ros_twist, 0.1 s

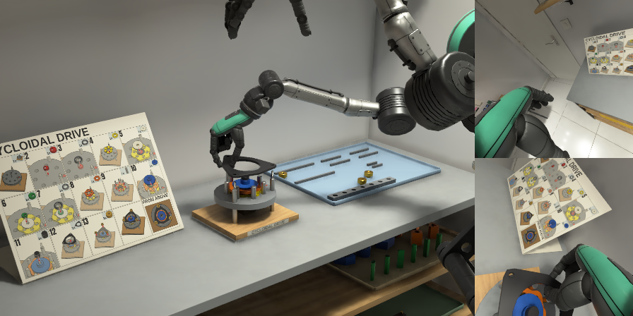R 606 -320 952, 1 0 -100, 100 -6 1, 4, tips 15 34 124, 15 61 125, 6 45 62, -10 43 56, -22 42 51. L 540 188 1366, 0 1 -100, -100 0 0, 96, tips 15 12 123, 21 -106 124, 4 -106 125, -13 -107 122, -28 -104 102. Base. Camera 624 1385 1572, -3 -94 -34, -100 3 0

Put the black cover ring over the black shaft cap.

right_twist: {linear: {x: -0.001, y: -0.008, z: -0.021}, angular: {x: 0.00, y: 0.09, z: 0.00}}
right_gripper: {position: 0.000}
right_thumb: {thumb_x: 0.000, thumb_y: 0.000, thumb_z: 0.000}
right_index: {index_x: 0.000, index_y: 0.000, index_z: 0.000}
right_middle: {middle_x: 0.000, middle_y: 0.000, middle_z: 0.000}
right_ring: {ring_x: 0.000, ring_y: 0.000, ring_z: 0.000}
right_little: {little_x: 0.000, little_y: 0.000, little_z: 0.000}
left_twist: {linear: {x: 0.000, y: 0.000, z: 0.000}, angular: {x: 0.00, y: 0.00, z: 0.00}}
left_gripper: {position: 0.096}
left_thumb: {thumb_x: 0.000, thumb_y: 0.000, thumb_z: 0.000}
left_index: {index_x: 0.000, index_y: 0.000, index_z: 0.000}
left_middle: {middle_x: 0.000, middle_y: 0.000, middle_z: 0.000}
left_ring: {ring_x: 0.000, ring_y: 0.000, ring_z: 0.000}
left_little: {little_x: 0.000, little_y: 0.000, little_z: 0.000}
cmd_vel: {linear: {x: 0.000, y: 0.000}, angular: {z: 0.00}}
